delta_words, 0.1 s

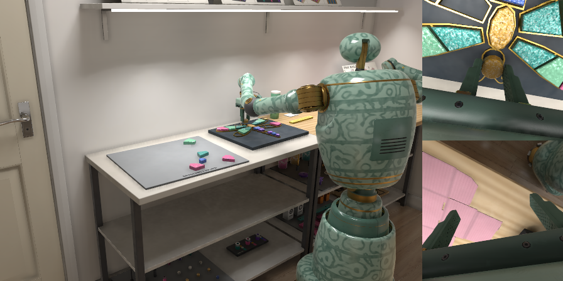R 941 485 2018, 0 100 0, -22 0 -98, 110. L 193 575 2053, 0 100 0, -79 0 -61, 33. Base. Camera 638, 0 32 95, 100 0 0

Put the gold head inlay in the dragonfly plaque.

L down 5 close 4 B500500500
